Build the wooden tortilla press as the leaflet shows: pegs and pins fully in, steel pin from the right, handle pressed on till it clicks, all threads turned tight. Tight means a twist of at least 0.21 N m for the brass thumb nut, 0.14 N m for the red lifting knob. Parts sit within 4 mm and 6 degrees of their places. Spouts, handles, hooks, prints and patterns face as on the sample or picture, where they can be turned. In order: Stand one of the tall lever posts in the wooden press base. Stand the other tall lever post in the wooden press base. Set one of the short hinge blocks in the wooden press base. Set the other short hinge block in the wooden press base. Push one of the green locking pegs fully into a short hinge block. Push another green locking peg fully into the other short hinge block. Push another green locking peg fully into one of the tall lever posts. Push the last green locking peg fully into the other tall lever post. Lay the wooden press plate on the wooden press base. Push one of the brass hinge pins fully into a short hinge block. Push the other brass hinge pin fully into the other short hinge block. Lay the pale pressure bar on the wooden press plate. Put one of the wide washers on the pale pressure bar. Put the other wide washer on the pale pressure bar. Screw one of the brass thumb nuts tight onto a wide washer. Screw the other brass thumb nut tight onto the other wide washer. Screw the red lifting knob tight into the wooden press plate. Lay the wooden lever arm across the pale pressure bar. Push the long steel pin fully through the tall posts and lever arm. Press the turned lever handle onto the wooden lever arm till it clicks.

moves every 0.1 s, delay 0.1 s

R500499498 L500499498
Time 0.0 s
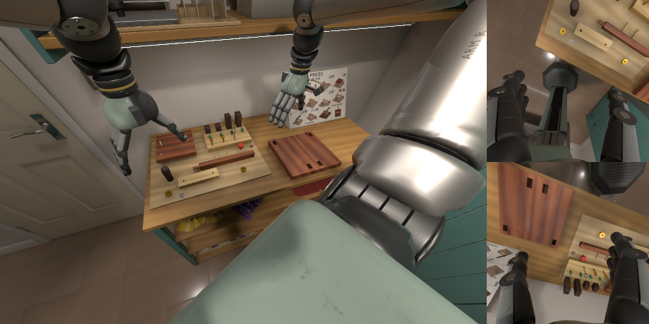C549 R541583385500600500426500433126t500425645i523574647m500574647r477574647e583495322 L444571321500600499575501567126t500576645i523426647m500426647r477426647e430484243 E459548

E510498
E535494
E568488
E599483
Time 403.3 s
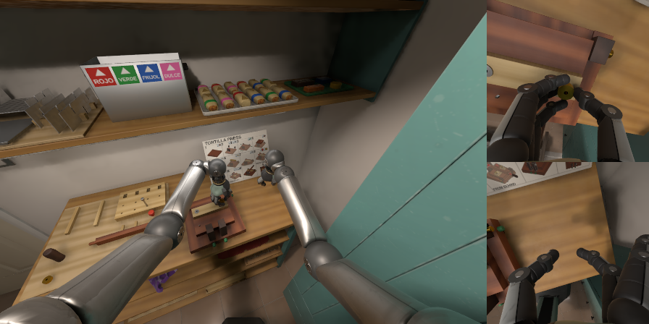C542 R532659389504595530599492514027t500477645i523601630m500522647r477601631e554623286 L472674374501600503584497554020t500517645i523494644m500479647r477494643e446609299 E500541

hold
L499498498t500488495m500516495
L498498497t500496499i500499500m500505499
L497498497t500501500m500499500r500499500
L497498497i500498500r500498500
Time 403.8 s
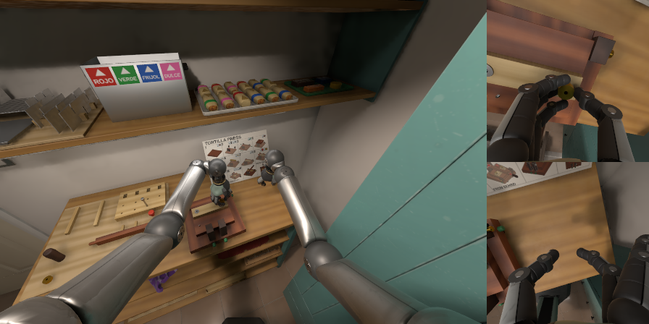C542 R532659389504595530599492514027t500477645i523601630m500522647r477601631e554623286 L472674374501600503584498555021t500518645i523495644m500479647r477495643e446609299 E500541

L498498497500498500500t500500499i500498500m500498500
L499498497500487500500i500498500r500497500
L499499498500474499500t500501499i500496500m500497500r500496500e505509493
L499499498500459499500t500504499i500490502m500494500r500489502
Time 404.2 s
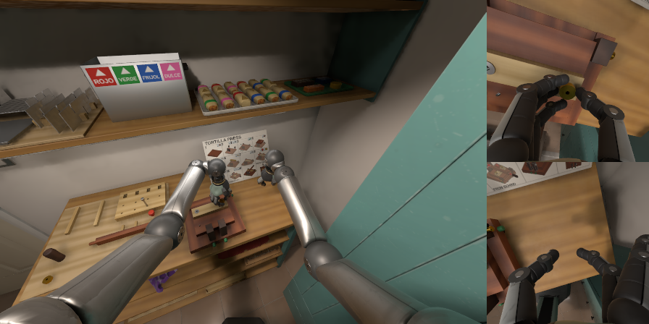C542 R532659389504595530599492514027t500477645i523601630m500522647r477601631e554623286 L471674373501600503579498561026t500521646i523492644m500477647r477493643e446609298 E500541

L498499497500447499500t500507499i500486502m500494499r500486503
L497498497500443499500t500506499i500488502m500497499r500488503
L497499497500442499500t500503500i500491502m500500499r500492502
L498499496500442499500m500502500r500495501
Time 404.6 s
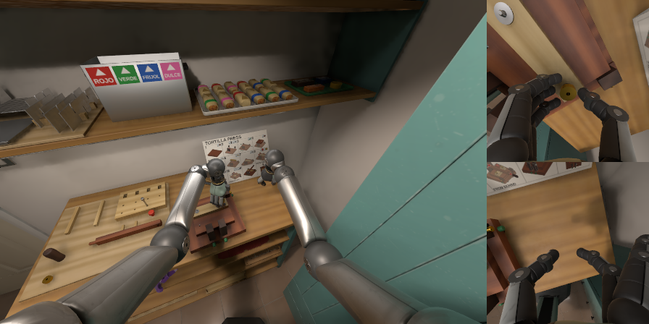C542 R532659390504595530599492514027t500477645i523601630m500522647r477601631e554622286 L470674373501600503519497598037t500526645i523480645m500472647r477480646e450616292 E500541

L499499495500442499500t500499500m500503500
L500499495500441499500
L502499495500442499500
L503499496500442499500
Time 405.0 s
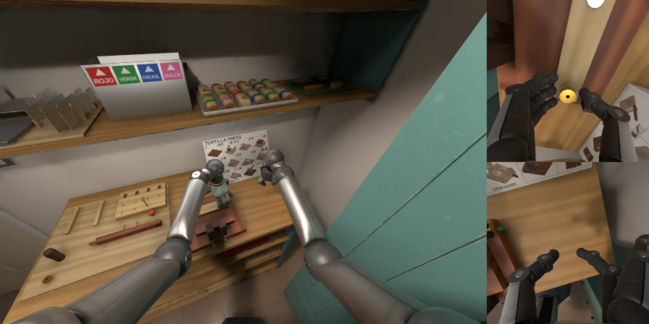C542 R532659390504595530599492514027t500477645i523601630m500522647r477601631e554622287 L470673372501600503436498577035t500527645i523476647m500474647r477476647e452621286 E500541

L504499497500441499500
L504500498500442499500
L504499499500442499500
L503499500499441499500
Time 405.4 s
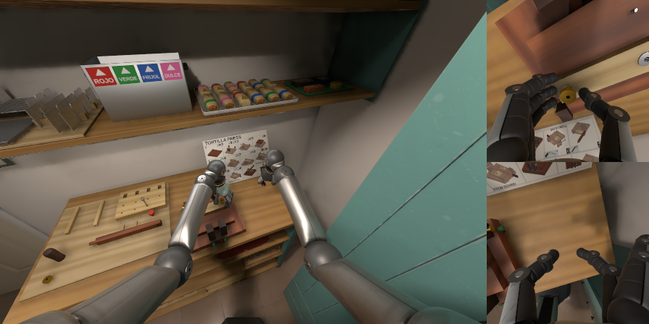C542 R532659390504595530599492514027t500477645i523601630m500522647r477601631e554622287 L472674371501600503400501501034t500527645i523476647m500475647r477476647e453624282 E500541

L503499501499441499500
L503499502500441499500
L503499502500442499500
L502499502500442499500
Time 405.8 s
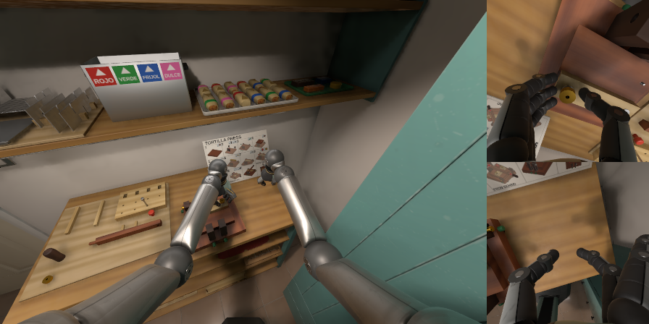C542 R532659390504595530599492514027t500477645i523601630m500522647r477601631e554622287 L473674372501600502436502424034t500527645i523476647m500475647r477476647e453624283 E500541

L501498503500442499500
L499498503500442499500
L499499503500441499500e508487513
L498499503500441499500
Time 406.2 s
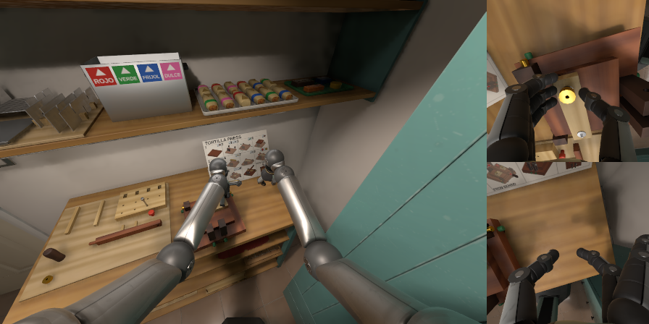C542 R532659390504595530599492514027t500477645i523601630m500522647r477601631e554622287 L473673374502600502517502401034t500527645i523476647m500475647r477476647e454622285 E500541

L497499502500441499500
L496499501499442499500
L496498500499442499500
L496498499500442499500
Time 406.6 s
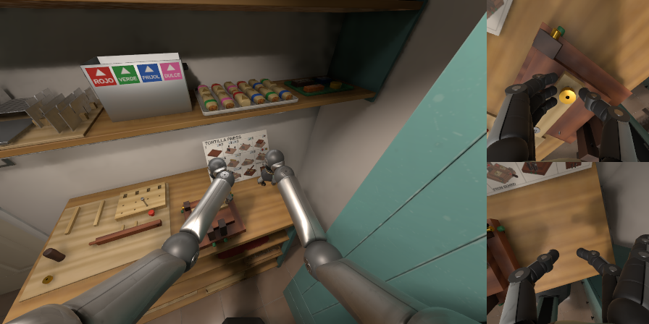C542 R532659390504595530599492514027t500477645i523601630m500522647r477601631e554622286 L472674375502600503587500451034t500527645i523476647m500475647r477476647e457616290 E500541

L496498498500441500500
L496499497499442499500e506491507
L496499496499442499500e499498502
L495499495499442499500e496502499
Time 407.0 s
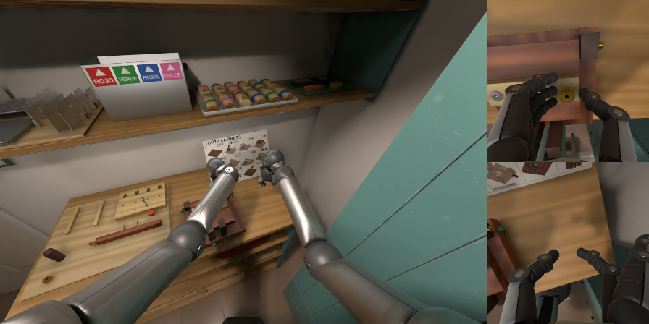C542 R532659390504595530599492514027t500477645i523601630m500522647r477601631e553622286 L471674375501600503594497535034t500527645i523476647m500475647r477476647e461612293 E500541

L496498495500445499500e498501499
L497499496500465500500e500499501
hold
L500498499500498500500
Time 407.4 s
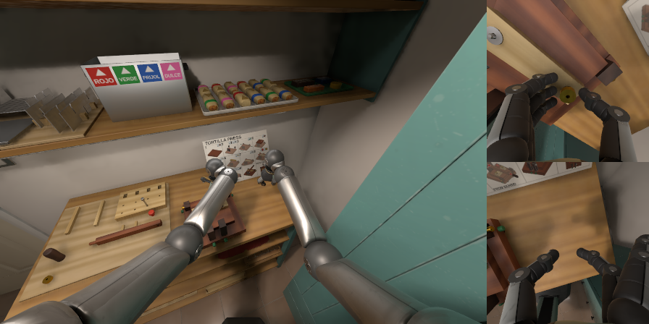C542 R532659390504595530599492514027t500477645i523601630m500522647r477601631e554622287 L470674374501600503546497589034t500527645i523476647m500475647r477476647e460613293 E500541

hold
Lt500499500i500502500m500502500r500502500
L500500499t500495500i500506500m500505500r500505500
L501501501t500492500i500509500m500508500r500509500
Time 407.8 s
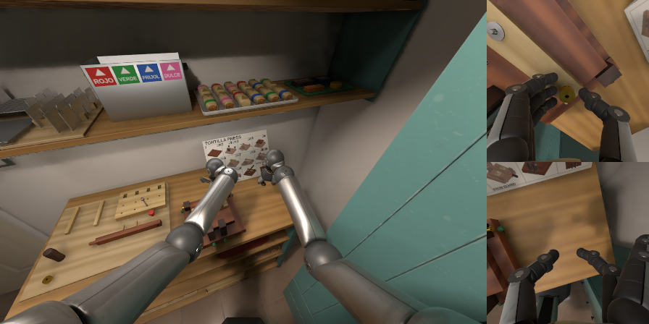C542 R532659390504595530599492514027t500477645i523601630m500522647r477601631e553622286 L470674374501600503545497589034t500526645i523476647m500475647r477476647e460613293 E500541

Lt500490500i500506500r500505500
L500499499500502500500t500496500i500506500m500501500r500505500
L500498499500512500500t500495500m500500499r500505500
L501498500500524500500t500497499i500502499m500504499r500502499
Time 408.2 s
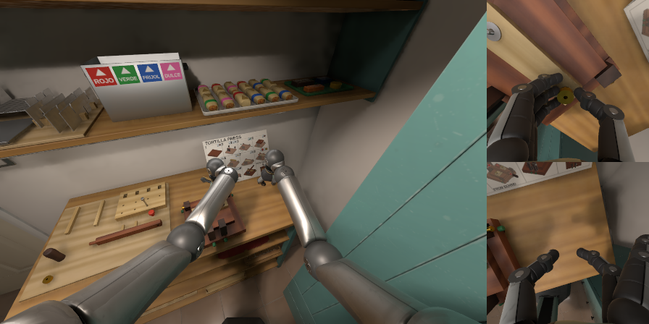C542 R532659390504595530599492514027t500477645i523601630m500522647r477601631e554622287 L470674375501600503546497589022t500518645i523484647m500479647r477482647e461612293 E500541

L502499500500539501500t500486494i500507497m500511497r500507497
L503499500501551502500t500476487i500513494m500518494r500514494
L503498500501556501500t500471483i500515493m500521492r500517493
L503498499500556501500t500473484i500510495
